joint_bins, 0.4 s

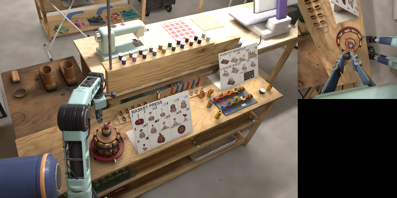R joints 10 24 -11 93 6 64 57, 508 -158 303, 0 1 -100, -98 -17 0, 23. Torso joints 376. Base. Camera -363 -43 1378, 63 -28 -72, -33 -94 8

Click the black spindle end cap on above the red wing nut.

138 126 125 133 129 125 114 22 128 128 128 128
